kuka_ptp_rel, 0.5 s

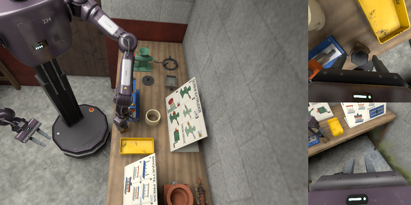R joints 17 92 -83 130 20 -21 -119, 355 -267 216, 66 27 -71, 38 -93 0, 31. L joints 68 19 -110 65 -57 -8 -35, 497 116 79, 0 0 -100, 13 -99 0, 80. Torso joints 931. Base. Camera 906 -224 1162, -30 47 -83, 73 67 12

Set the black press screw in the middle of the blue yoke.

L: PTP_REL {A1 -0.49, A2 -0.76, A3 -0.25, A4 -1.27, A5 0.19, A6 0.13, A7 -0.26}
L: GRIP(32.8)
